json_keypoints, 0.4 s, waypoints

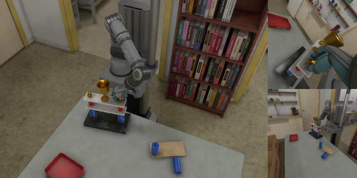R 390 161 1011, 0 0 -100, 25 -97 0, 16, tips 13 24 104, 19 52 105, 3 53 105. Base. Camera 1100 560 1954, -63 -28 -73, -41 91 0
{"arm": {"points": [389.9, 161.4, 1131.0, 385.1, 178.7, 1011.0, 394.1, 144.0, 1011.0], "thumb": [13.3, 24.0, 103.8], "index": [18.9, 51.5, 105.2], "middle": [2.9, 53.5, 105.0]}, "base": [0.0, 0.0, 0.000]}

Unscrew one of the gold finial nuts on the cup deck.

{"arm": {"points": [388.9, 162.4, 1131.6, 381.4, 169.8, 1011.6, 396.3, 154.7, 1011.6], "thumb": [13.5, 44.7, 96.0], "index": [17.2, 37.3, 99.4], "middle": [3.4, 47.0, 102.3]}}
